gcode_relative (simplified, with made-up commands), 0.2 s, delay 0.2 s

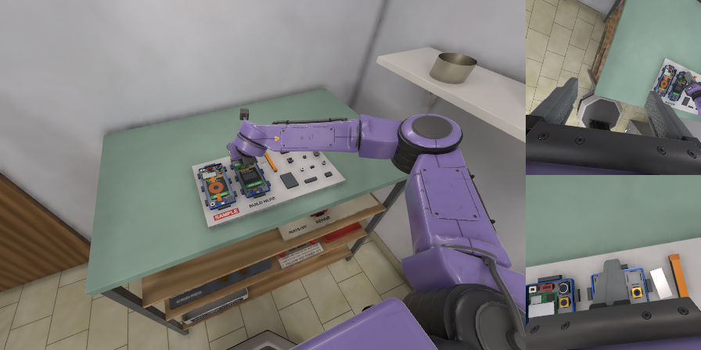R 645 -162 39, 63 1 -78, 1 -100 -1, 0. L 506 339 384, 28 -18 -94, 17 -96 23, 94. Base. Head -22 48. Camera 123 -30 530, 62 -25 -74, -37 -93 0

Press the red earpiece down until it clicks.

T1 G91 G1 X0.0 Y0.1 Z-3.8 A0.0 B0.0 C0.0 S0.3
